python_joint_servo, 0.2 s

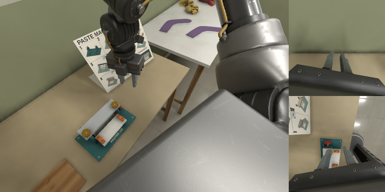R joints 123 29 -109 131 -70 20 65, 408 -189 1025, 0 0 -100, -81 -58 0, 40. L joints 110 65 -122 117 -35 -41 -50, 616 422 990, 81 7 -58, 9 -100 0, 21. Torso joints 704. Base. Camera 108 -43 1390, 47 -34 -81, -59 -80 0
right.servo_j([2.151, 0.505, -1.899, 2.282, -1.216, 0.355, 1.134])
right.gripper.move(0.040)
left.servo_j([1.916, 1.140, -2.135, 2.050, -0.609, -0.724, -0.876])
left.gripper.move(0.021)
torso.move(0.704)
base.move(0.000, 0.000, 0.000)

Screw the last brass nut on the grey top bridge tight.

right.servo_j([2.205, 0.622, -1.940, 2.328, -1.239, 0.382, 1.051])
left.servo_j([1.917, 1.142, -2.136, 2.050, -0.609, -0.723, -0.876])
